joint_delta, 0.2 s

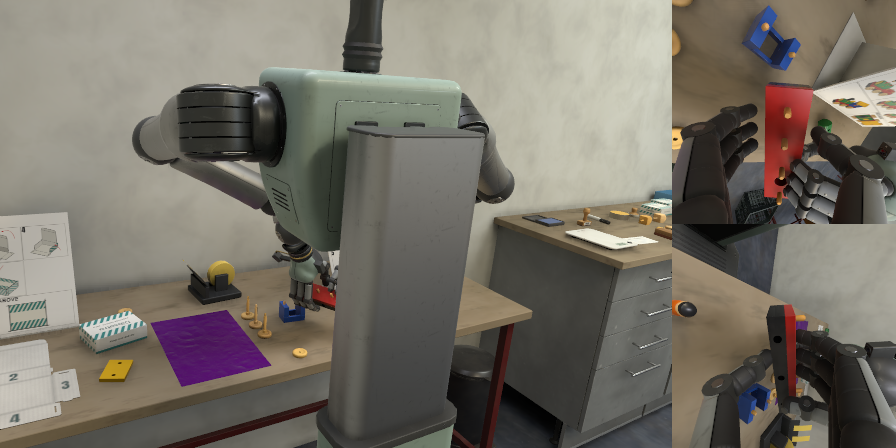R joints 38 60 -67 92 -64 35 -1, 357 -192 119, -30 81 -51, -22 46 86, 22, tips 0 -20 144, 23 19 146, 0 19 146, -23 19 146. L joints 81 7 -119 106 -33 -31 -69, 398 -143 114, 22 -46 -86, 38 -77 51, 62, tips 0 41 145, 23 -39 147, 0 -39 147, -23 -38 146. Torso joints 867. Base. Camera -696 482 669, 82 -50 -28, -50 -86 7

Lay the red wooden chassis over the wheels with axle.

R500500500501500500500485t500520492i500488496m500490497r500490497 L507507504514493498507501t500501500i500500500m500500500r500500500 B500500500
